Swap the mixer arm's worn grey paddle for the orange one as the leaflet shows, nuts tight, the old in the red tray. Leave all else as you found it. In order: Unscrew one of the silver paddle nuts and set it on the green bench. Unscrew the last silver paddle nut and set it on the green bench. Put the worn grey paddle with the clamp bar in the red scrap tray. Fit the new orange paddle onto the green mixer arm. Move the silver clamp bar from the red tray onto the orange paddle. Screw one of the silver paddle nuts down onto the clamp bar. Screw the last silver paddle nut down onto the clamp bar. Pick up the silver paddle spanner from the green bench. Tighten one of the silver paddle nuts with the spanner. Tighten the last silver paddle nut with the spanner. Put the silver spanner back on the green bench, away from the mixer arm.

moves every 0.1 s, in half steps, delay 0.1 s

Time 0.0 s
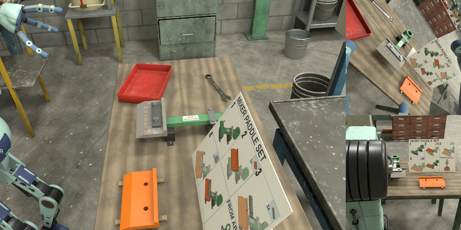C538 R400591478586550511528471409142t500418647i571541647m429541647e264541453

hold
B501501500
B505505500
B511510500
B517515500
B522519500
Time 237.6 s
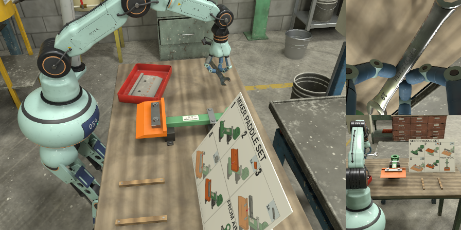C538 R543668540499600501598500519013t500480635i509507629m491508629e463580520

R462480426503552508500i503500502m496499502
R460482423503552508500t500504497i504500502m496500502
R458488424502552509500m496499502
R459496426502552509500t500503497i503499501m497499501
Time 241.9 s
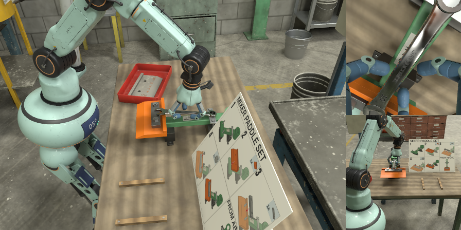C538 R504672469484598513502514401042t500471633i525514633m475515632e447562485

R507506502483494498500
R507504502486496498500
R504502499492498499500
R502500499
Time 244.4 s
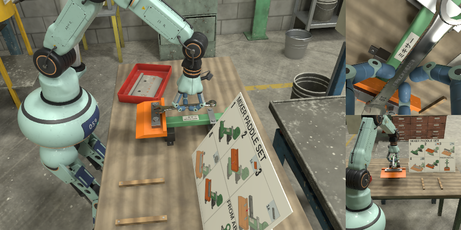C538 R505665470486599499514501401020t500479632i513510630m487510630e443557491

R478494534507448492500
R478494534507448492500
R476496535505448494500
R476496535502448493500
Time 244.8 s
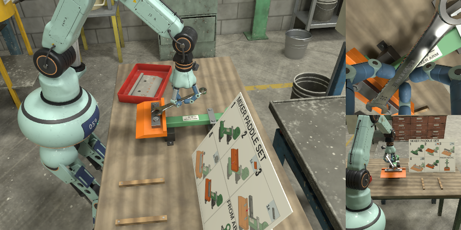C538 R500664479493600499553503415020t500479632i513510629m487510630e435550495

R476496535502446493500
R477496532502450493500
R480498530502456493500
R486510521502470496500
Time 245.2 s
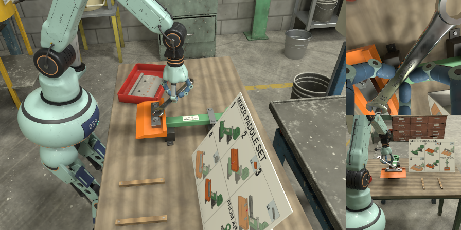C538 R495664485498600499579501438020t500479632i513510629m487510630e430547498

R493524510500484497500
R500528503
R500524500
R499514498
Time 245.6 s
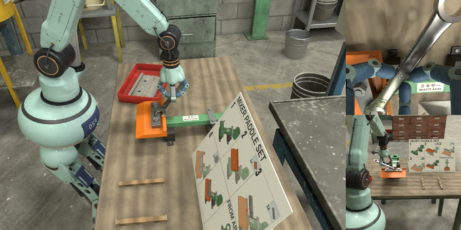C538 R494668488501600499587499451020t500479632i513510629m487510630e430547498

hold
R500500500
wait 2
R499498496500504500500
R497498492500508500500
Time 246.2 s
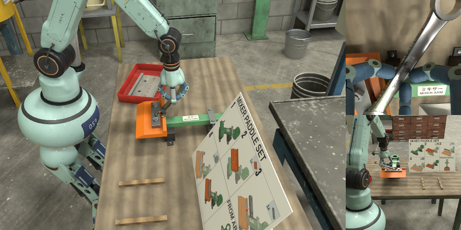C538 R493670488501600499587499451019t500479632i513510630m487510629e431547498

R497498490
R496498488500504500500
R497498490
R497498490500502500500
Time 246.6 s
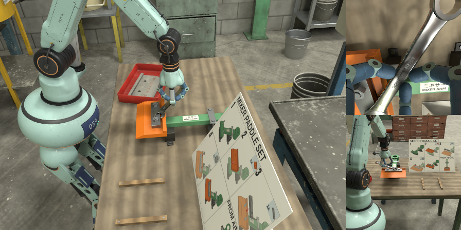C538 R493669486501600499585499447019t500479632i513510630m488511629e431547497

R496500488
R495500486
R495500484
R495498484
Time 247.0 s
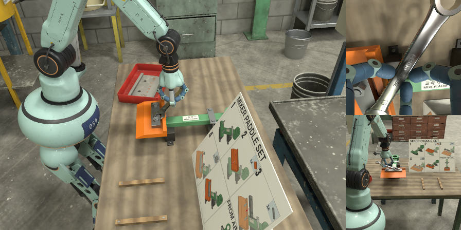C538 R492669484501600499585499447019t500479632i513510629m489511629e431547497

R494498485
R495498486
R497500490
R500500493
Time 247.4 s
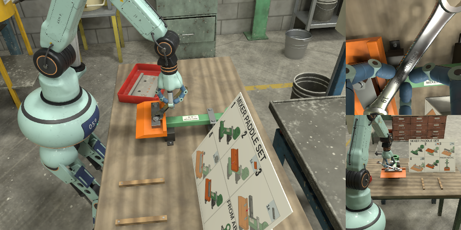C538 R491669481501600499585499447019t500479632i512510629m488511629e430547496

hold
hold
R499498498
R497498500500496500500
R493498500500492500500
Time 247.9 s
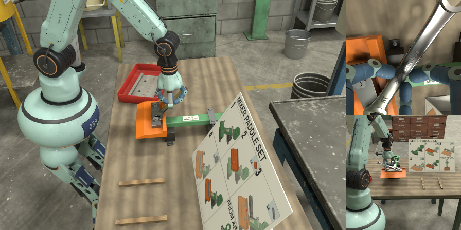C538 R491669481501600499585499447019t500479632i512510629m489510629e430547496

R493500498500494500500
R495500494500496500500
R495500494500496500500
R495498494500496500500
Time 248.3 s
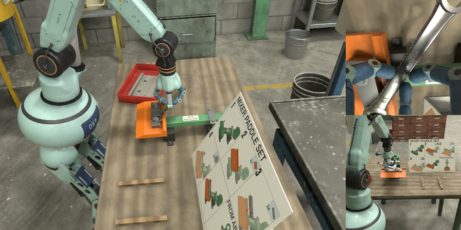C538 R490669480501600499587499451019t500479632i512510629m488511629e430547496

R496498495
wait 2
Rt500507497i497495498m503495498
R503500498500504500500t500513493i490491492m509491492
R506500495500508500500t500518488i484488485m516487485
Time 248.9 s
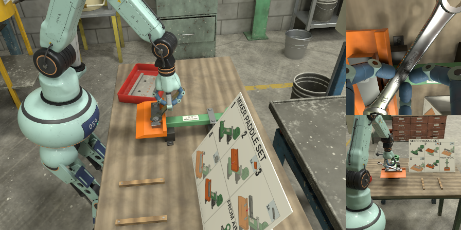C538 R490669479501600499588499452019t500479632i512510630m488511629e429546495

R508498494501512502500
R509498496500512500500t500519489i486487487m514487487
R511498494500512500500t500518490i489488489m511488489
R510498493500512500500t500517491i490489490m510488490
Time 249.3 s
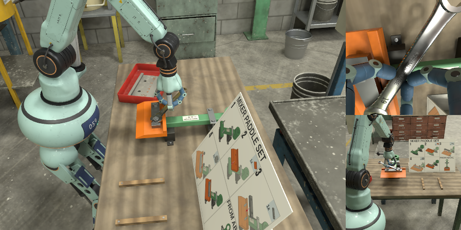C538 R491669478500600500584500445014t500480631i508510628m492510628e430547495

R511498492500512500500t500515492i491490492m508489492
R513498490499510498500t500514493i493491493m506491493
R513498490499512498500t500513493i495492494m504492494
R511498492500512500500t500512494i496493495m503493495
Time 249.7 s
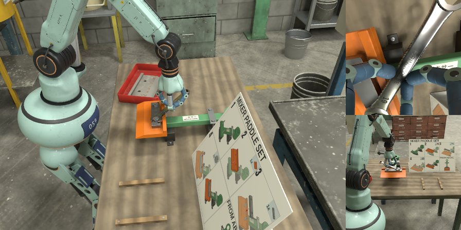C538 R492669477500600499579500438014t500479632i508509629m493510629e431548494

R511500492500512500500t500511495i498494497m501493497
R513500490500512500500t500510495m501494497
R512498489499512498500t500510495i499495497m500494497
R512498489499512498500m500495498
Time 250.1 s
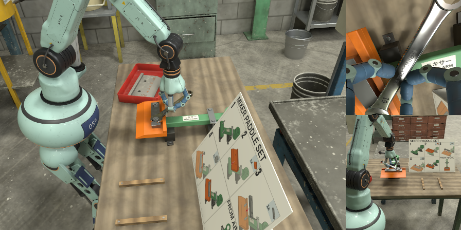C538 R494669476499600500573500432014t500479633i508509630m493510629e433549494

R512498489500510500500t500510496i500496498m499495498
R513498488502510499500
R513498488500512497500
R512498489499512498500
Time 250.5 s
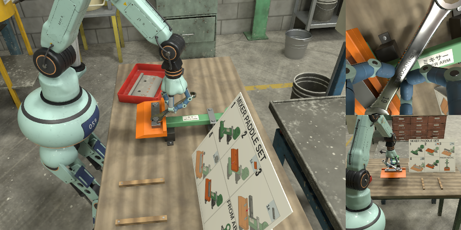C538 R495669474500600500567500426015t500478633i508509630m493509629e434549493

R510498487500512500500
R512500486500512500500
R512500486499512498500
R512498486499512498500
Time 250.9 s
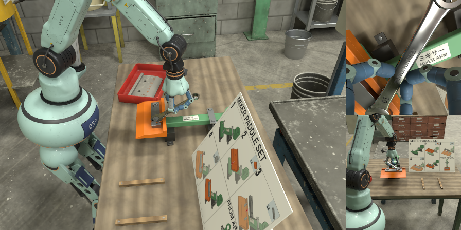C538 R496669473500600500560500420015t500478634i509508630m492509629e435550492

R511498484500512500500
R511498484500512500500
R511498484499512498500
R511498484499512498500
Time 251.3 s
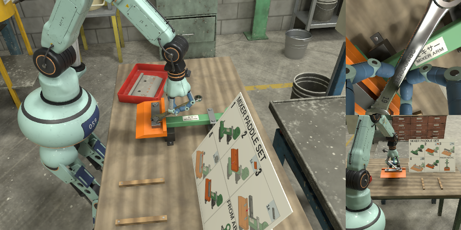C538 R498669471499600500553500415015t500478634i509508630m492509629e435551491

R511498484499512498500
R511500484499512498500t500511494i498496496
R511500482500512500500
R511498482500510500500t500512494i497496496m501495498
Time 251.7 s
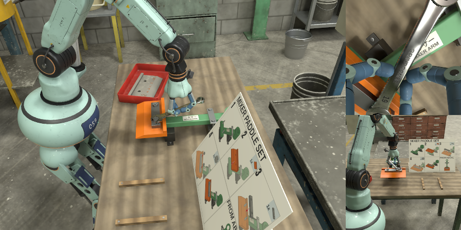C538 R499669469500600499544500410015t500477634i509507630m492509629e436552490

R510498483499510498500t500514493i496496495m502495497
R510500483499512498500i495496495
R510500483500512500500
R510498480500512500500
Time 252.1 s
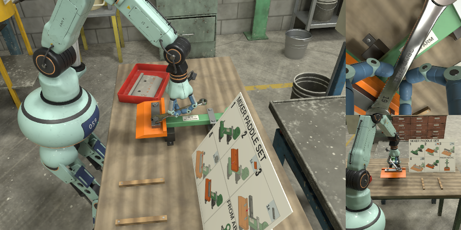C538 R499669468499600499538500408015t500476634i509507630m492508629e437552490

R510498480499512498500
R510498480499512498500
R509498478500512497500
R509500478500512497500
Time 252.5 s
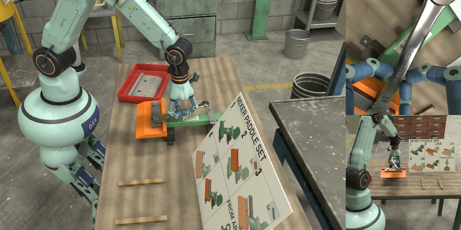C538 R500669466499600499530500405015t500476634i509507630m492508629e437553489

R509500478499512498500i498497497
R504502482500512500500t500504499i507504505m493503506
R504502482500512500500t500505500i507504506
R504502485500508500500t500506499
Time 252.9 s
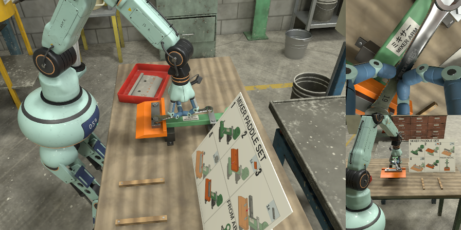C538 R501669464500600500521500402010t500480633i508505628m492504627e438553488

Rt500509497m496503503
Rt500511496m497503503
R502502499500500500500t500513495m496503503
Rt500514494
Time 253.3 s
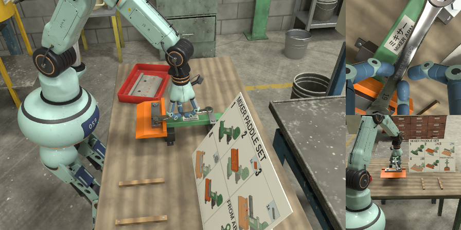C538 R501668463500600500518500402019t500477636i513508633m488507631e438553488

Rt500514493m496502503
R502502493t500514492
Rt500514491m495501504
Rt500514490
R503504488500506500500t500515489i501498499
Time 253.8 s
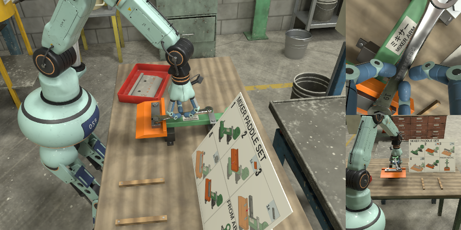C538 R501668464499600500518500402018t500480636i513509633m488509631e438553488

R504504485500510500500t500516488m494500504
R504502482500510500500
R506502481500512497500t500517487i501497500m493500505
R506504481500512497500t500517486i500498500
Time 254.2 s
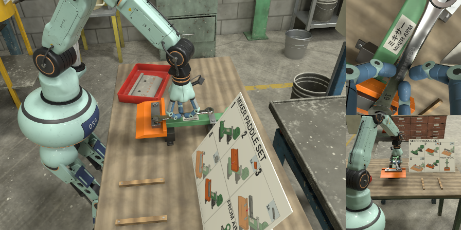C538 R501668463499600500513500401018t500480636i514509632m488509631e438554488

R504502482500512500500t500518485m493500505
R504502482500512500500t500518484
R504502479500512497500t500519483
R500500497500500500500m492500506
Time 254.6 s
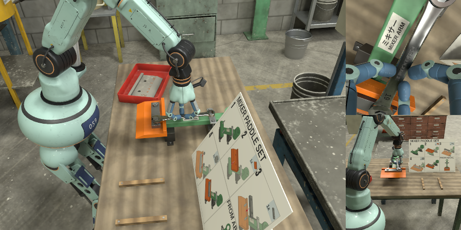C538 R501668461498600500504500400018t500480636i514507632m487508631e438554487

Rt500520481
R500502500m492499506
Rt500519480i500498501
Rm491499507
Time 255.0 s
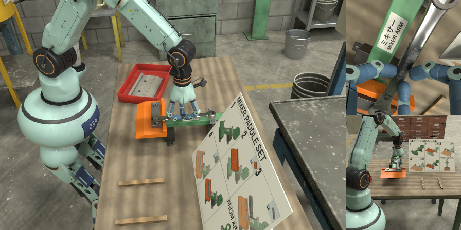C538 R502668461498600499504499400018t500481636i514509632m487509631e439554487

Rt500519479i500497501
hold
R499504498501498502500t500519478i500497502
R499506498502494506500t500520478i500496502m490498508
R499510498500492510500
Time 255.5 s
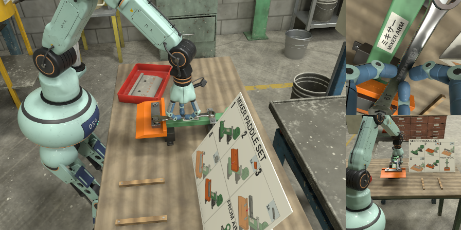C538 R502668461496600499506499400018t500482635i514509632m487509631e439554487

R499514498500490513500t500520478
R497516500501490514500
R497514500501490512500i501495503m490499508
R497512500500494507500t500521478i501494503
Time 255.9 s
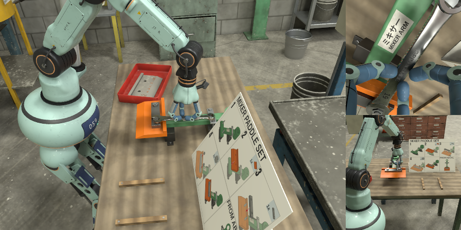C538 R502670461486599496513498401018t500482635i513510632m486508632e444558487

Ri502493503
hold
Ri503492503
R500500500500500500500
Rt500522478i503491503m490500508
